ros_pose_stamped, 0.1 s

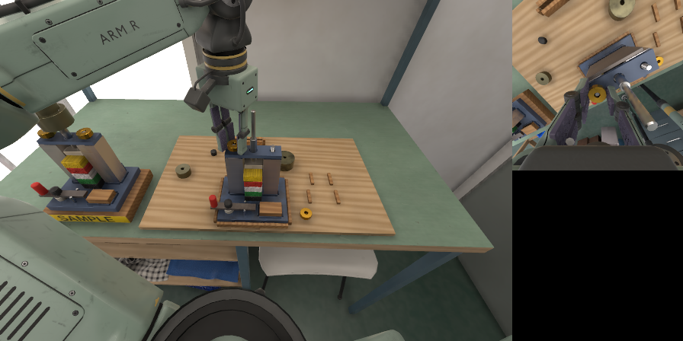R 567 -81 179, 0 0 -100, -76 -65 0, 26. Base. Head -17 47. Camera 232 -24 453, 65 -20 -73, -30 -95 0
pose: {position: {x: 0.5666, y: -0.0815, z: 0.1789}, orientation: {x: 0.908, y: -0.419, z: 0.003, w: 0.000}}
gripper: {position: 0.0264}
base: {forward: 0.0000, left: 0.0000, turn_left: 0.000}
head: {pan: -0.303, tilt: 0.817}

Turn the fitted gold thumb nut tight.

pose: {position: {x: 0.5661, y: -0.0813, z: 0.1789}, orientation: {x: 0.846, y: -0.533, z: 0.003, w: 0.000}}
gripper: {position: 0.0231}
base: {forward: -0.0001, left: -0.0001, turn_left: 0.000}
